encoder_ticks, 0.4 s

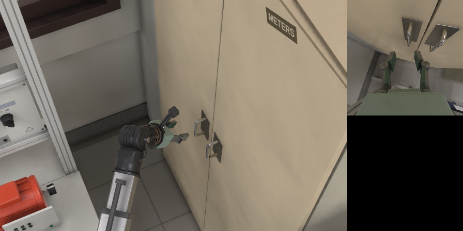R joints 38 110 88 85 -25 -71 -144, 574 -517 985, 24 -68 -69, -96 -29 -4, 47. Torso joints 434. Base. Camera -245 -160 2559, 48 -20 -86, -41 -91 -1
2476,3302,88,85,1767,1239,410,47,434,0,0,2048

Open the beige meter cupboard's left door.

2496,3294,89,86,1791,1285,331,44,434,0,0,2048
